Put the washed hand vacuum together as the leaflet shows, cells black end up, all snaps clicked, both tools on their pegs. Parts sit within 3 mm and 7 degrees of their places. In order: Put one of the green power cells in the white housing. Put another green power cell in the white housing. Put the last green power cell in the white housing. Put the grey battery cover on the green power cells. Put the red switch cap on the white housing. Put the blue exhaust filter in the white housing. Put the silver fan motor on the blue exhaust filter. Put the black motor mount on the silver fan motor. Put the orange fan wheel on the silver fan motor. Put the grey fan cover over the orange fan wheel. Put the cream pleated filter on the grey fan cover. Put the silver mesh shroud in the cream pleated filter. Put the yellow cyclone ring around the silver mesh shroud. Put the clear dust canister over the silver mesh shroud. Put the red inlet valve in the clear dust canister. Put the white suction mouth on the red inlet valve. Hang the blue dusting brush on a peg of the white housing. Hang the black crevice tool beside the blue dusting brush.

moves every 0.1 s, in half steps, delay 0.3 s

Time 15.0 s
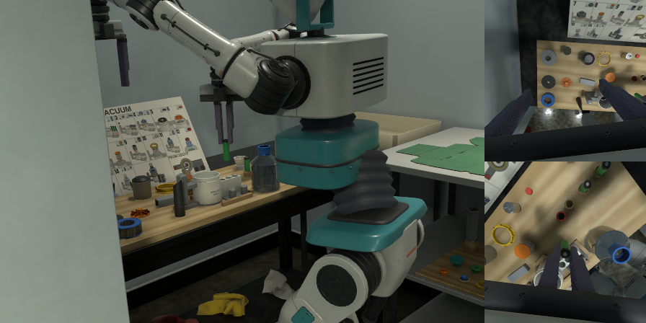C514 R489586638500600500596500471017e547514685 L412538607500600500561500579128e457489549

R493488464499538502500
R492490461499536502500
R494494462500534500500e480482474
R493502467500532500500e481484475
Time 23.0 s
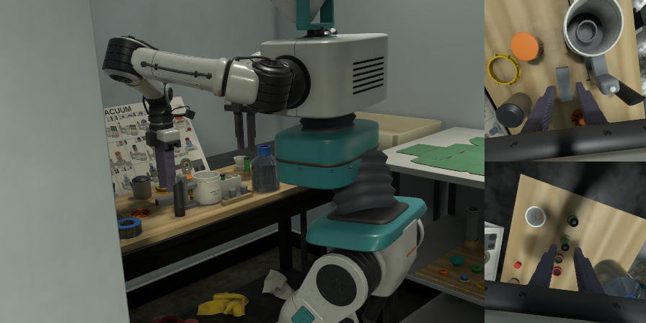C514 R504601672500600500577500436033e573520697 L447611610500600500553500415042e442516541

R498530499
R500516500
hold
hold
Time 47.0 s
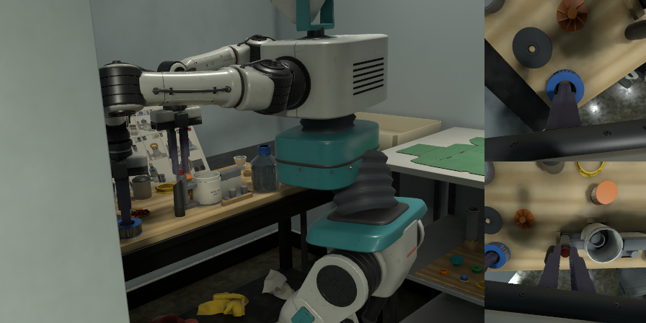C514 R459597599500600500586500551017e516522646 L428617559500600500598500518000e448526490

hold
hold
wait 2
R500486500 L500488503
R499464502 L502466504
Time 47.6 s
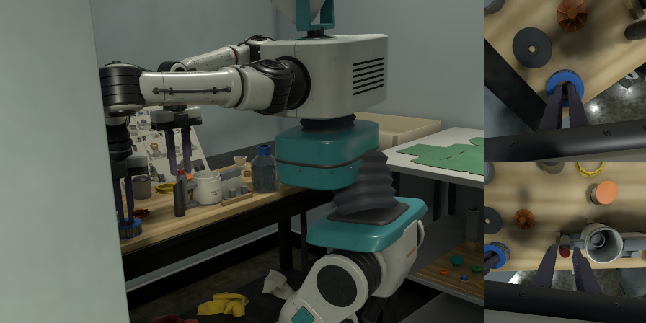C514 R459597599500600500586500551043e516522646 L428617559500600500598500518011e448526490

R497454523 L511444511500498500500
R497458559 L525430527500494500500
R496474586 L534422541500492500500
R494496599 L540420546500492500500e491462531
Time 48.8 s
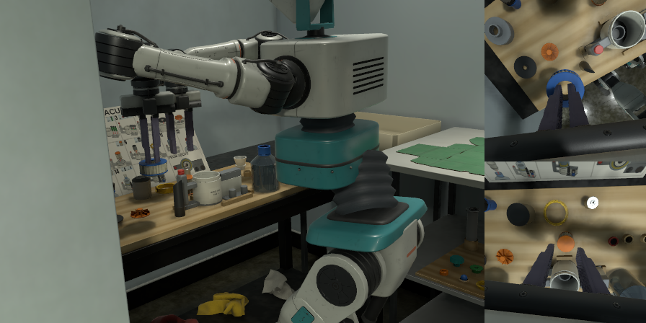C514 R456591641500600500586500551043e527521667 L448582581499600500595501533011e445508509

R496530560 L566502577501486498500e505478591
R499534534 L566506577501486498500e510482591
R499526514 L558522566501488498500e510494581
R499512504 L541546545501490498500e503512558
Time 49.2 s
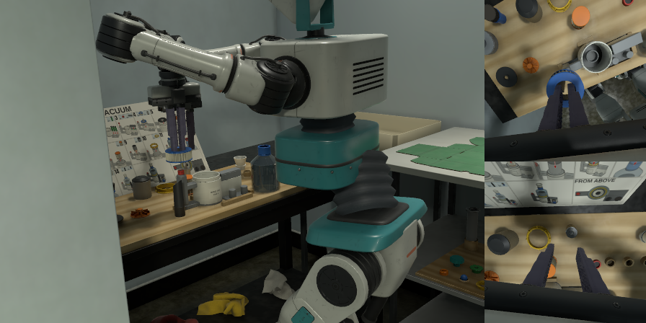C514 R455596660500600500586500551043e529525671 L463581598499600500590501543011e445502529

L520558526e499520540
R498500499 L510550513503498500500
L505532507
hold
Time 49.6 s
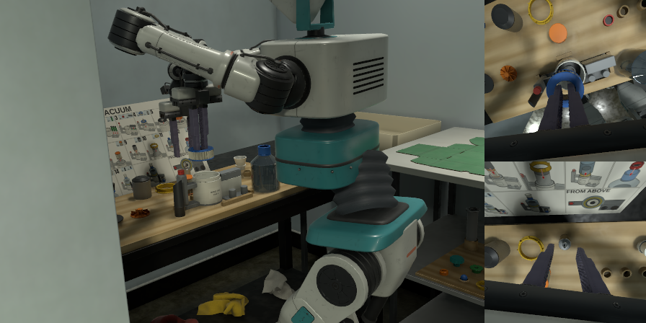C514 R455600663500600500586500551043e529527671 L474588611500600499586501550011e447503544

hold
hold
L500500500
R500510500 L500508500
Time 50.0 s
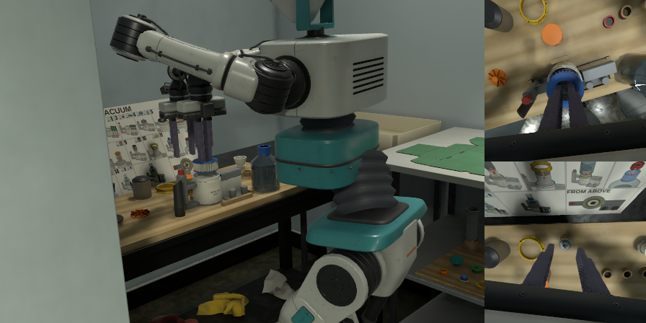C514 R455600663500600500586500551043e529527671 L475593612500600500586500551011e446505545

R500528500 L498518499
R500542500 L498524499
R500548500 L500520500
R500546500 L500522500
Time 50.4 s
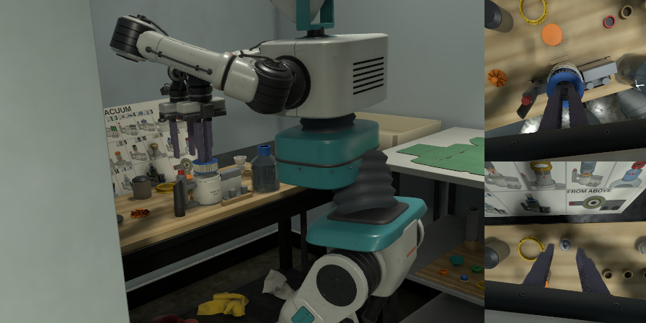C514 R454603663500600500586500551043e529529671 L474595612500600500586500551011e446506546

R500536500 L500530500
R500522500 L500538500
L500542500
L500544500
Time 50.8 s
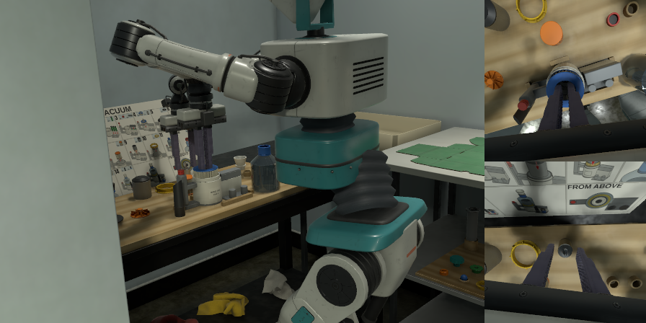C514 R454613663500600500586500551043e528534670 L474601612500600500586500551011e445509547

L499542502e500514513
L500536500
L500524500
L500514500
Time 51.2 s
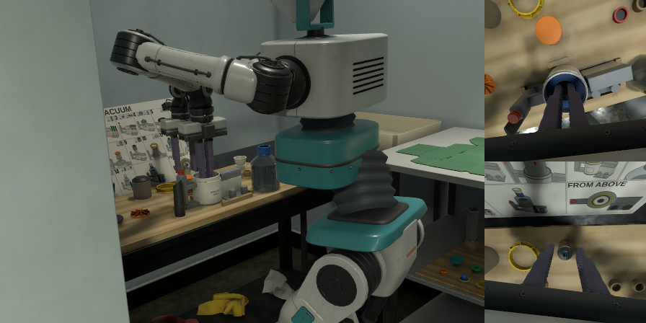C514 R455614663500600500586500551043e528534670 L474610612500600500586500551011e445513549

L500506500
hold
hold
R500500500500500500460 L500500500500500500495
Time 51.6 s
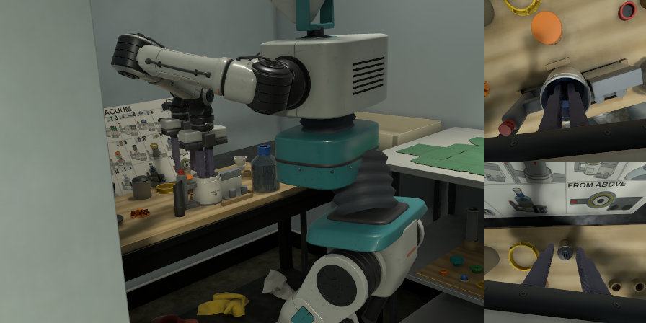C514 R455614663500600500586500551043e528534670 L474614612500600500586500551011e445515550

R500500500500500500460 L500500500500500500495
R500500500500500500460 L500500500500500500495
hold
R500500500500500500460
R500500500500500500490 L500500500500500500495
R500500500500500500490 L500496500
R500500500500500500490 L500474500
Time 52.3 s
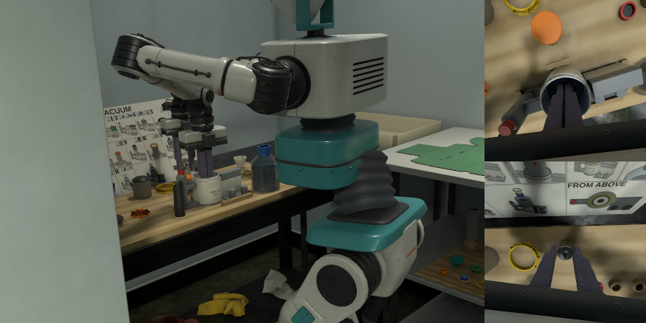C514 R455614663500600500586500551028e528534670 L474614612500600500586500551002e444515550

L500448500
L500428500
R500496500 L495416496
R500478500 L475414486e504460460
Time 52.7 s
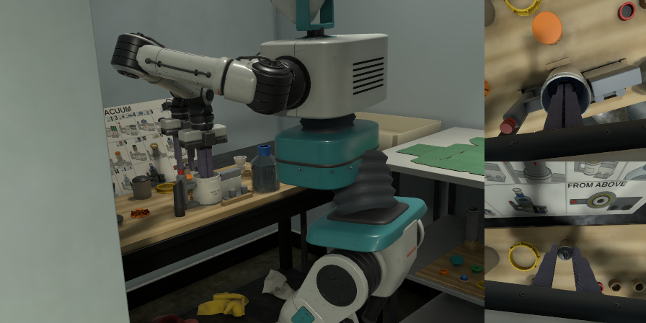C514 R455614663500600500586500551028e528534670 L474610612500600501586500551000e445512549

R500454497 L453420473e500466444
R506434479500506500500 L431444461e495486432
R515424461500512500500 L416468452e493502428
R522424446500516500500e511446506 L409488447e491512430
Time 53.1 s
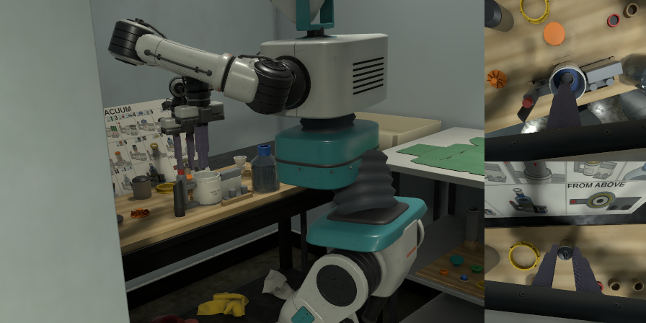C514 R455610663500600500586500551028e529531671 L470592610500600501586500551000e445504539

R525428436498518499500 L408500446e492522435
R531442425498522499500 L408522446e495524445
R532454416498524499500 L410540450
R533462412498524499500 L411546451
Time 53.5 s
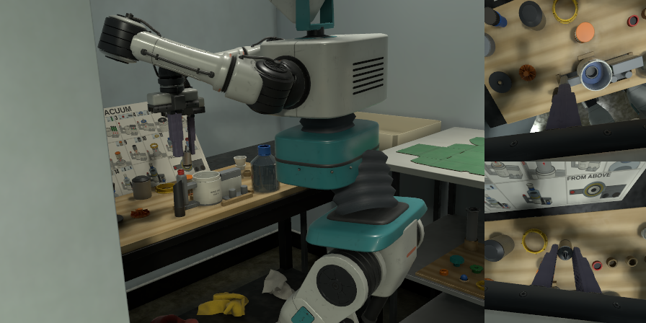C514 R458594654499600501591501542028e531520672 L452586599500600501586499551000e443507523

R535468410498526499500 L414548451
R536478409498528499500 L414548451
R535488410498526499500 L416550452
R531502418498524499500 L426554458e497522490
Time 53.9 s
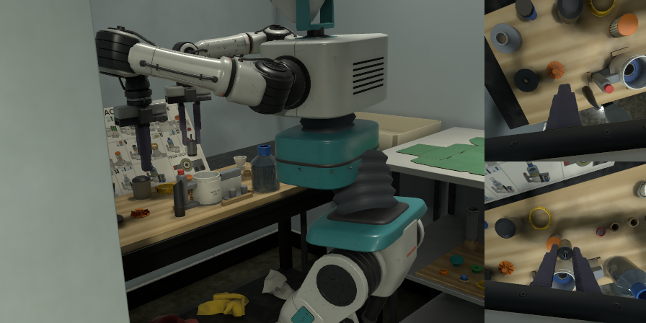C514 R465585636500600500597500525028e532513670 L432594588501600501586499551000e442514514

R527512430500520500500 L442556467
R519522454500514500500 L465550483
R510526475498508499500 L486542492
R505518491 L497524500
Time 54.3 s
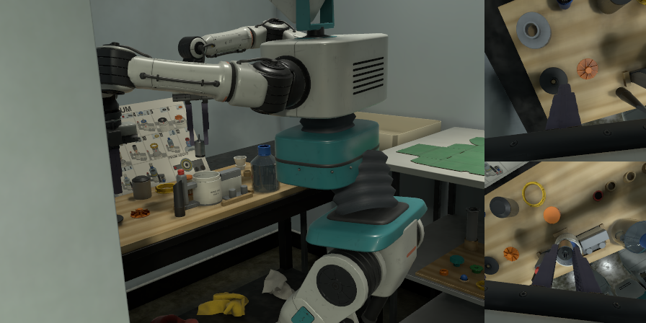C514 R472583617500600500600500506028e529511665 L415606578501600500586499551000e441520511

R501506498
hold
hold
R500522500e498502499 L500500500500500500538
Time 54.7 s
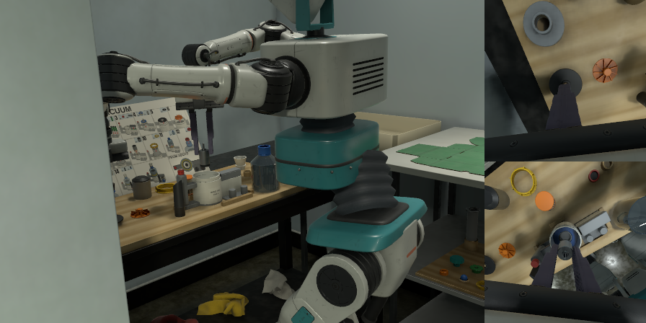C514 R474588612500600500600500501028e528512664 L412613577500600500586500551000e441523511

R502544501
R502558501
R500560500
R500554500
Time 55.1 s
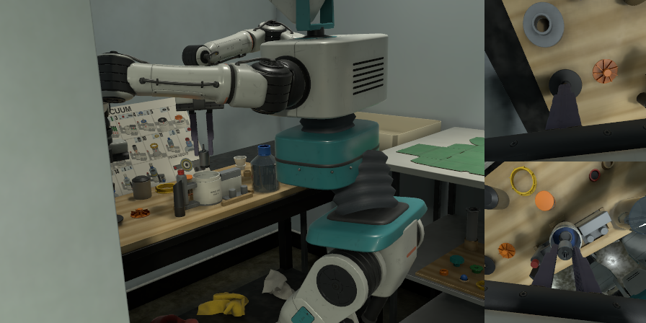C514 R474591612500600500600500501028e527513664 L412613577500600500586500551000e441523511

R500540500
R500528500
R500520500
R499524502
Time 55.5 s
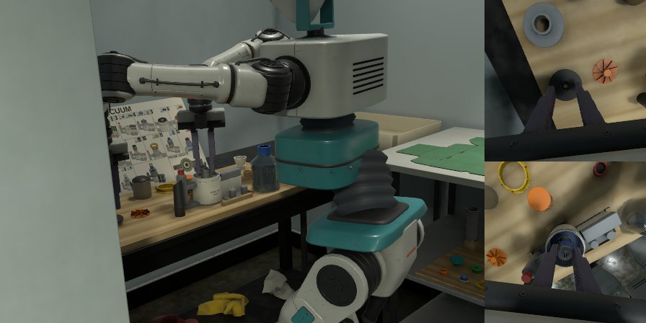C514 R474602612500600500600500501028e526518664 L412613577500600500586500551038e441523511

R500530500 L500502500
R500528500 L500514500
R500520500 L501526498
R500510500 L501528498
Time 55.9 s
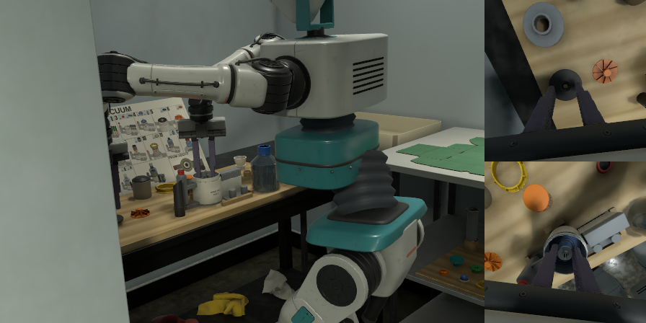C514 R474608612500600500600500501028e525522664 L412613577500600500586500551038e441523511

R500504500 L502524501
L500514500
hold
hold
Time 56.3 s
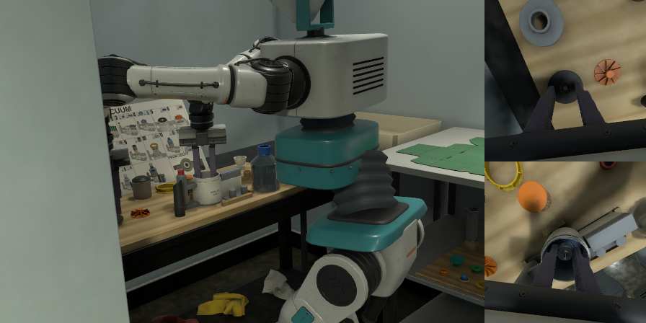C514 R474612612500600500600500501028e524524664 L412618577500600500586500551038e440525512

hold
R500504500500500500512 L500500500500500500462
hold
hold
hold
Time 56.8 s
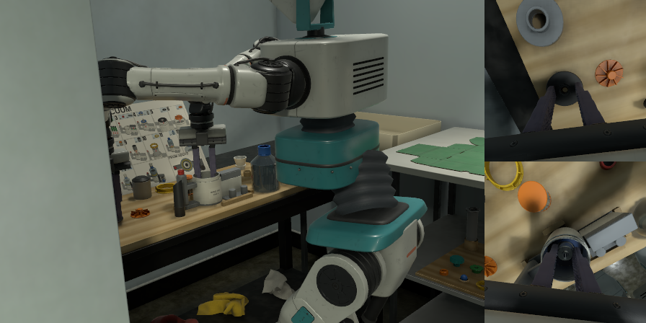C514 R474612612500600500600500501028e524524664 L412619577500600500586500551038e440525512

hold
hold
R500486500 L500488500
R500464500 L500466500
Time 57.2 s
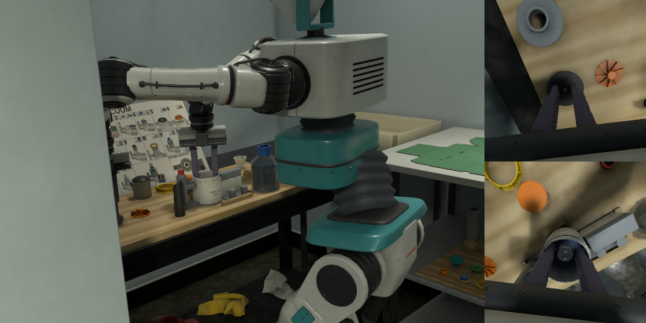C514 R474613612500600500600500501040e524524664 L412619577500600500586500551023e440525512

R502442501 L511444509
R502426501 L532432520e504466501
R517424508 L551430529e505462507
R540430521 L564434535498500499500e504466511
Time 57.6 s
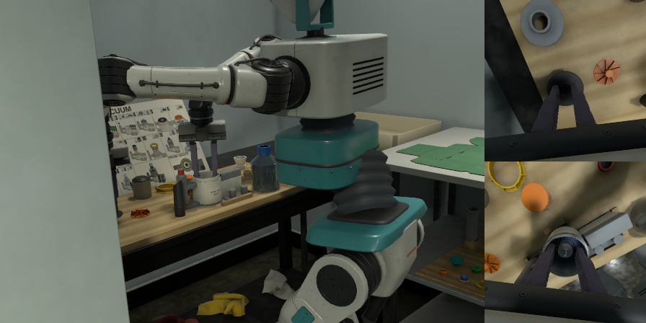C514 R474606612500600500600500501040e525521665 L413612578500600501586500551022e441523511

R563440534 L570438540e504468518
R576450542 L572440541
R581458543 L572442541
R582460544 L574444542
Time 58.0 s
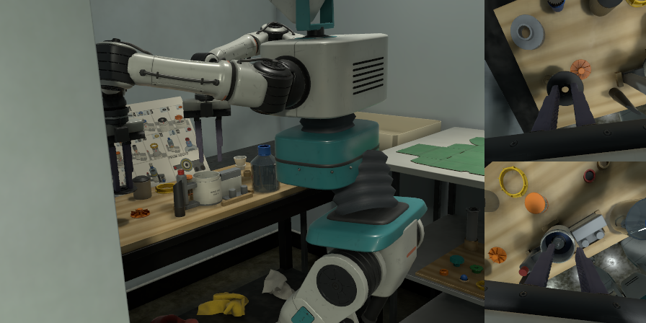C514 R482590616500600500600500501040e533511671 L426597585499600500586500551022e442515513

R584464545e577474548 L577456545
R588470546 L583480547e505472549
R585482544 L587496551e506476558
R576498539 L587500551e506482561
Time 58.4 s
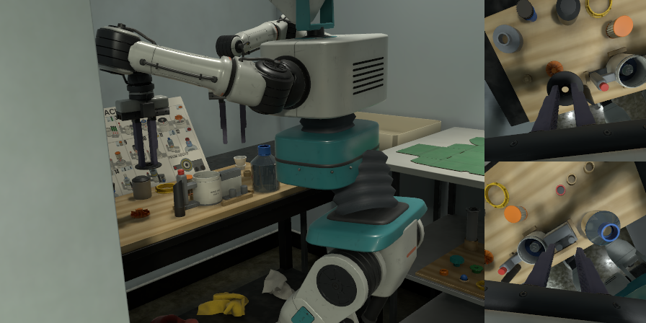C514 R500581626499600500600501501040e549506683 L443586594500600500586500551022e443508520

R553516529 L587504551e508486565
R526530515 L589508549e511486570
R509530505 L574524542
L549546528
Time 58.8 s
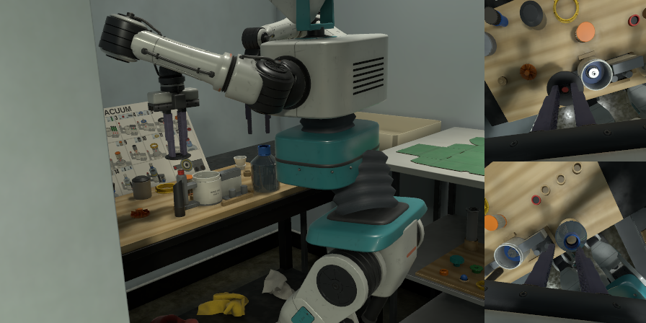C514 R516580634499600500600501501040e565506691 L462585605499600500586501551022e445504534

L526554515
L511548506
L503532502
L502514501
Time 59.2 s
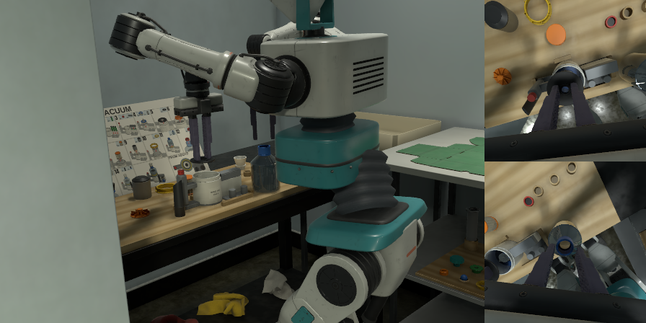C514 R517584635500600500600500501040e565507692 L474594612500600500586500551022e446505545

hold
hold
hold
L498510499
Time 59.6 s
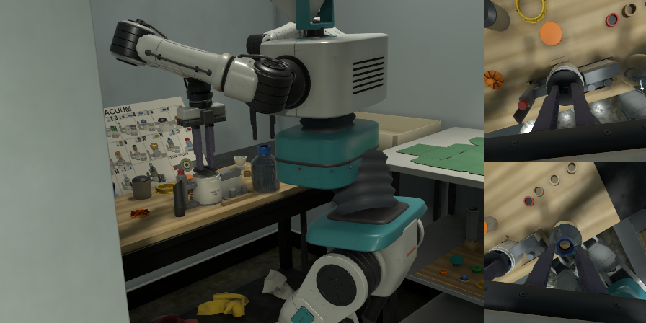C514 R517584634500600500600500501040e565507692 L475598612500600500586500551022e445508546

L498522499
L500524500
L500520500
L500526500e501506508
L500532500
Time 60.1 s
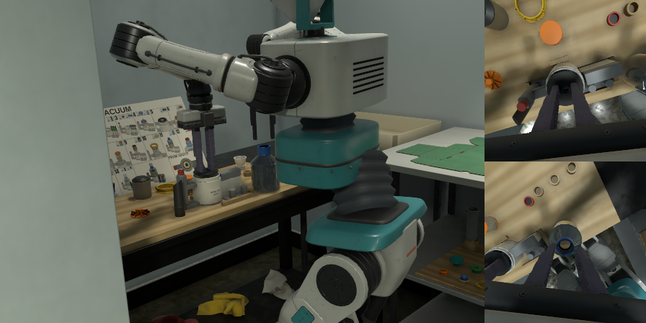C514 R517584634500600500600500501040e565507692 L474600612500600500586500551022e445509547

L500528500
L500520500
L500512500
L500504500
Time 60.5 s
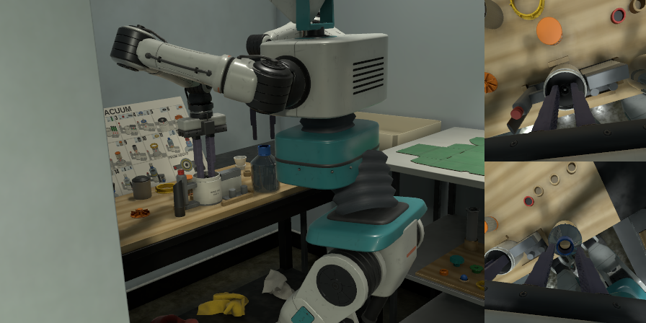C514 R517584635500600500600500501040e565507692 L474607612500600500586500551022e445512549

hold
hold
L500502500500500500510
hold
hold
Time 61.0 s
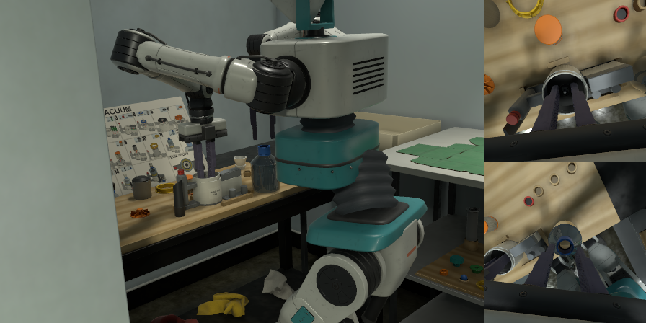C514 R517584634500600500600500501040e565507692 L474609612500600500586500551022e445512549

hold
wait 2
L500490500
L500466500
L498442499
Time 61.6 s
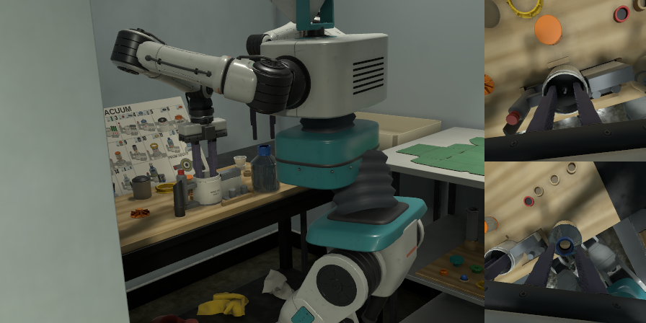C514 R517584634500600500600500501040e565507692 L474609612500600500586500551033e445512549

R500500500 L497432498
L487430495e507464475
L468426485
L446436475
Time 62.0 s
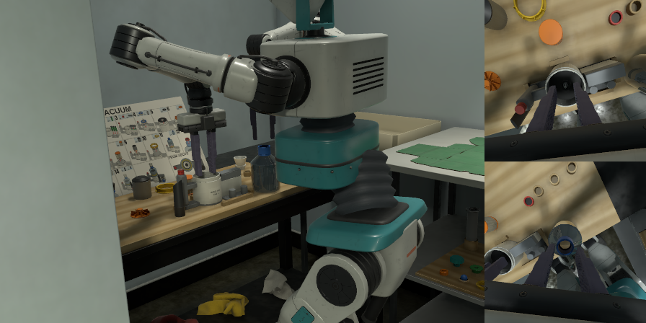C514 R517584634500600500600500501040e565507692 L474598612500600500586500551032e445508546

L425460467
L411482461
L405494456e493512441
L409514457e494516449
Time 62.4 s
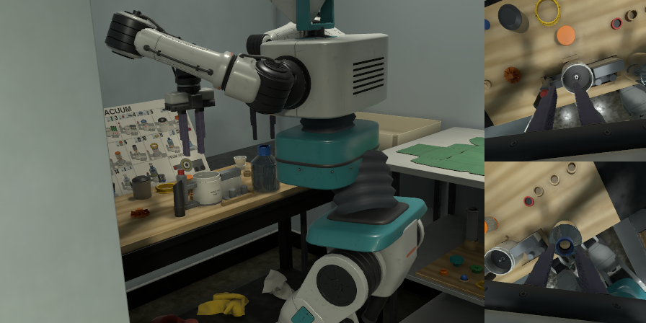C514 R517584635500600500600500501040e565507692 L463585607500600501586500551032e445504535

L418540462
L426564468
L434576471
L444578474
